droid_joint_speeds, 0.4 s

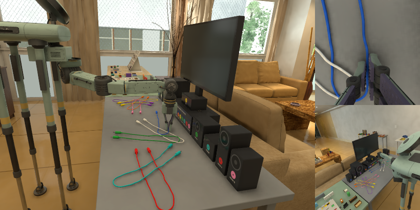R joints 59 88 -84 50 84 -93 95, 789 -386 17, 0 0 -100, 97 -26 0, 3. Torso joints 597. Base. Camera 482 -1355 487, 23 92 -32, 97 -23 4

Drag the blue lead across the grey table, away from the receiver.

[0.03, 0.03, 0.01, 0.06, -0.01, -0.03, -0.01, 1.00, 0.000, 0.000, 0.000, 0.000]
